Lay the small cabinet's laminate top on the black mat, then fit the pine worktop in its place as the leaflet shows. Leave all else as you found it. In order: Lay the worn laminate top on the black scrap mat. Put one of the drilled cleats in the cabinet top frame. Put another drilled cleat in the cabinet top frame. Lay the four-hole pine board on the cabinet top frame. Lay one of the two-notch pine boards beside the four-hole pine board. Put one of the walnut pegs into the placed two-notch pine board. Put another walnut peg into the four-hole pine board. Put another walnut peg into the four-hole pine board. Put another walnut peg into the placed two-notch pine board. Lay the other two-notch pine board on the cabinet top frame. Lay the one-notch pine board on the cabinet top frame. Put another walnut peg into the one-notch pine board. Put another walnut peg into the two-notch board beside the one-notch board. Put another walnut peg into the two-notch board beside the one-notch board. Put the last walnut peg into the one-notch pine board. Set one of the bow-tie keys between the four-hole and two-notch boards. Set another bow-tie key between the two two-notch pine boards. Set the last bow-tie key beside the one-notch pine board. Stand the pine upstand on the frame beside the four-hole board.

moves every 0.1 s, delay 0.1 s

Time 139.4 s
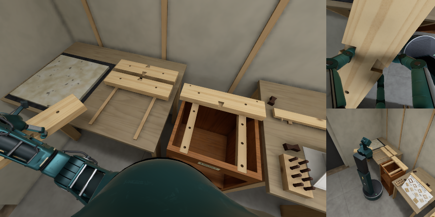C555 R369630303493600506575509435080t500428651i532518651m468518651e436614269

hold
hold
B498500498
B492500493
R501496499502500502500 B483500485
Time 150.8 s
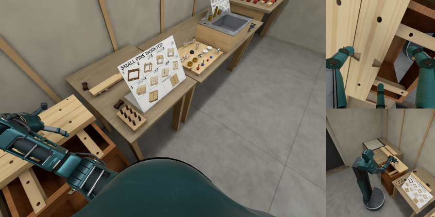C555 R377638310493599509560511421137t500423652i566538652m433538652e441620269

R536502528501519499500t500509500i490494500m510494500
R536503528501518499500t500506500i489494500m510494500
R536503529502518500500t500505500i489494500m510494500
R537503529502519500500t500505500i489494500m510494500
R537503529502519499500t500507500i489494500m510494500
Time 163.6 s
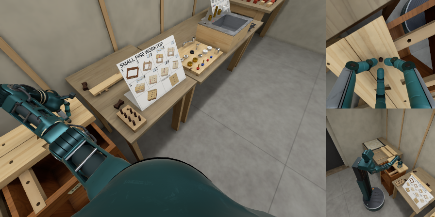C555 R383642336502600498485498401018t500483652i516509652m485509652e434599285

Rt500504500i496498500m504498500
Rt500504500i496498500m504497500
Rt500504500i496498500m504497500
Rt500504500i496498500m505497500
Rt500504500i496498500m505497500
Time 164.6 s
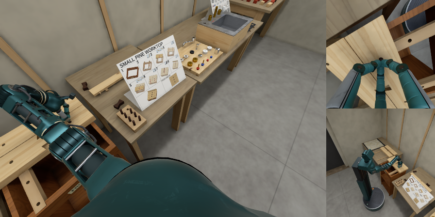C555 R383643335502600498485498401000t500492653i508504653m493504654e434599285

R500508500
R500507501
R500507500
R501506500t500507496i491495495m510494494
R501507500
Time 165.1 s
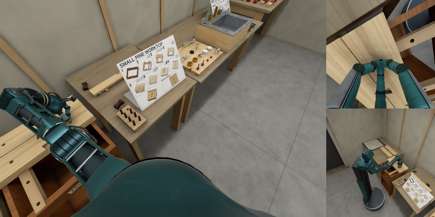C555 R382646336501600498485498401000t500492653i507504653m494504654e434600285

Rt500508496i490494494m512493493
R500507500t500509496i489494494
Rt500510495i488493493m514492492
Rt500511495i487493492m515492491
R500505500
R500497500t500504497i493496495m508495494
R500488500t500492498i504503498m496503497
R500482501t500487500i513507500m487508499
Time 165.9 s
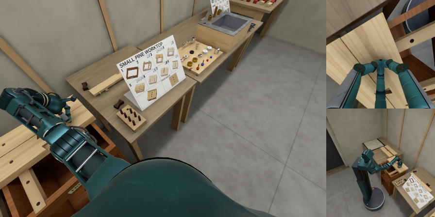C555 R382645335501600498485498401000t500493653i507504653m494503653e434600285

R501482500t500485501i513507501m486508500
R501489499m490506501
R500496500t500496500
hold
hold
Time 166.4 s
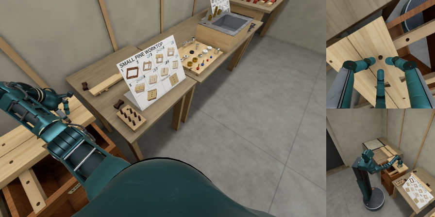C555 R382639335502600498486498401029t500477653i520511653m481511652e433598285

hold
hold
R512499504500502500500t500502500i498499500m501499500
R525499509500505500500t500504499i495497498m504498499
R538501514500508499500t500501500i499499500m501499500
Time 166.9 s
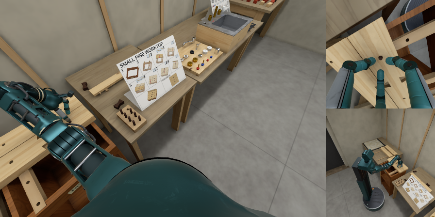C555 R384639336502600498484498401029t500477653i520511653m480511652e434599286

R546500517499509499500
R550500518499509499500
R551500517500510499500
R551500516500510499500
R550499516500509500500
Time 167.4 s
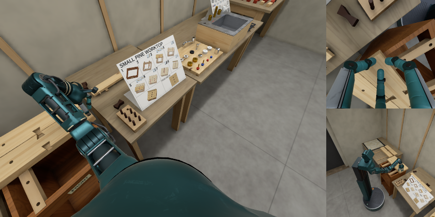C555 R409639345502600497468498405026t500479653i518511653m482511652e446611291

R550500517501509500500
R551501516501510499500
R551502516500510499500
R550504515500510500500
R546508514501510500500
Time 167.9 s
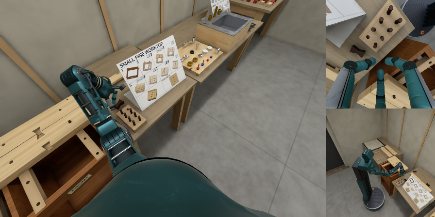C555 R436639354501600498451499413026t500479653i518511653m482511652e460618296

R539512512502509500500
R526513508501507500500
R514513503500505500500
R505509501
R502505500501501500500
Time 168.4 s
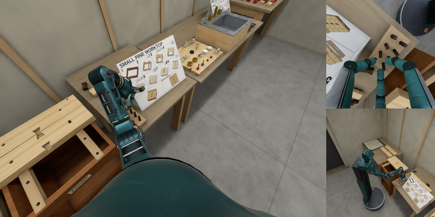C555 R454645359500600499439499421026t500479653i518511653m482511652e470623297

R501502500
hold
hold
R499500500
R499501500
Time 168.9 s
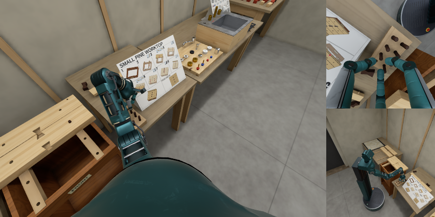C555 R455646359500600500438500421026t500479653i518511653m482511652e471624296

R500508500
R501516500
R501518500
R500517500
R500514500
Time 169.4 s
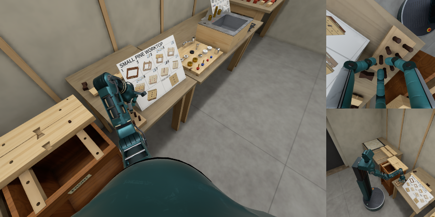C555 R455652359500600500438500421026t500479653i518511653m482511652e472626295

R500510500
R500505500
hold
hold
R500500500t500503500i497498500m502499500
Rt500505500i495497500m504498500
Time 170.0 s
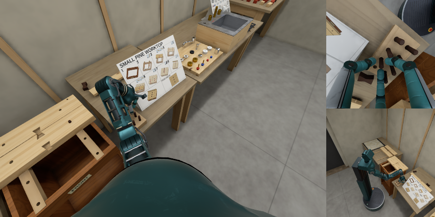C555 R455656359500600500438500421026t500479653i518511653m482511652e472628293

Rt500505500
Rt500505500i495497500m504498500
Rt500505500i495497500m504498500
Rt500505500i495497500m504498500
Rt500505500i495497500m504498500
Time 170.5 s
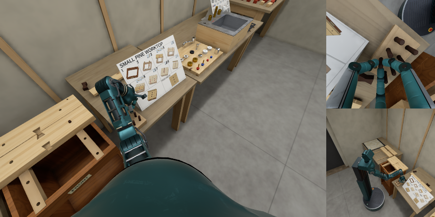C555 R455656359500600500438500421011t500487653i511506653m487507652e472628293

Rt500504498i494496497m505497498
Rt500513492i482490488m517490489
Rt500522486i472484477m527484479
Rt500524484i470483474m530483476
Rt500523485i471483475
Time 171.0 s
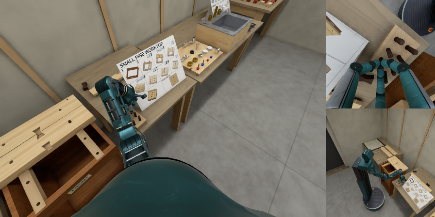C555 R455656359500600500438500421005t500490652i508505652m489506652e472628293

Ri472484476
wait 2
R500490500
R500480500
R500474500
R501471500
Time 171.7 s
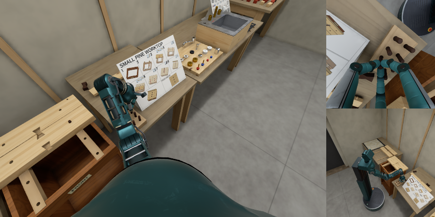C555 R455652359500600500438500421005t500490651i508505652m489506652e472626294

R504465504500497499500
R510460509501494499500
R519461516501493500500
R527466521500492500500
R529471521499492500500
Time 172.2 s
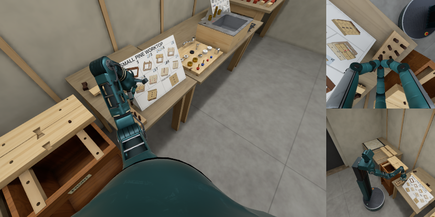C555 R460633363500600502444502417005t500490651i508505652m489506652e471618303

R525476519499494500500
R518482514499496500500
R511489508500497500500
R506494504
R503497502
